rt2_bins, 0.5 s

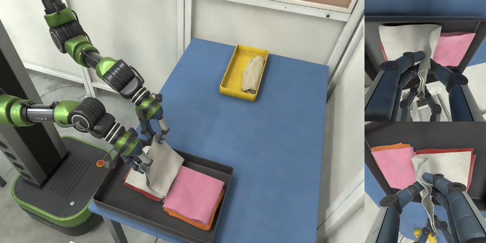R 654 -141 131, 34 7 -94, -94 9 -34, 0, tips 0 -8 146, 12 4 148, -12 4 148. L 653 -35 140, 33 -20 -92, 94 1 33, 0, tips 0 5 146, 12 -8 148, -12 -7 148. Base. Camera 946 -536 892, -25 60 -75, 92 39 0

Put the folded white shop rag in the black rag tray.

0 108 130 103 126 108 134 255 128 128 128 128 128 128 128 128 128 107 130 105 128 109 129 255 128 128 128 128 128 128 128 128 128 128 128 128
